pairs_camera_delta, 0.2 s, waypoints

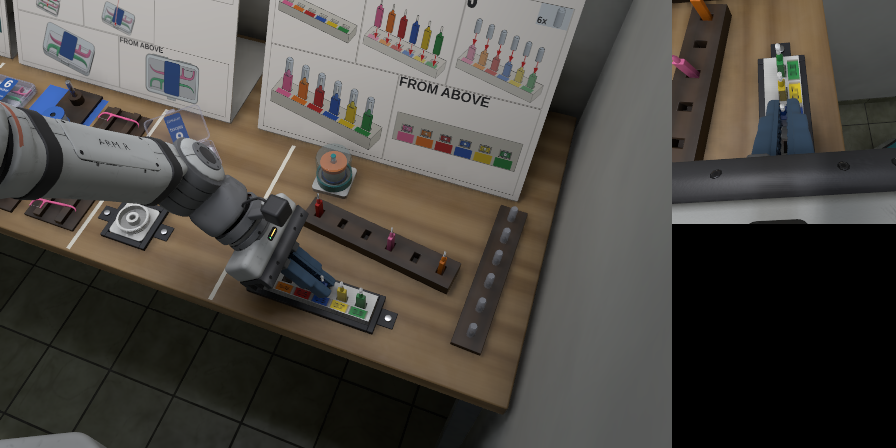R -18 78 782, 68 59 45, -36 79 -49, 5. Base. Camera 741, -3 -54 -84

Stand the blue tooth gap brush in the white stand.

position x=+0 y=+1 z=+1 rotation rx=+0.5 ry=-0.4 rz=+0.2 grip=+10 | base forward=+0 left=+0 turn_left=+0.0
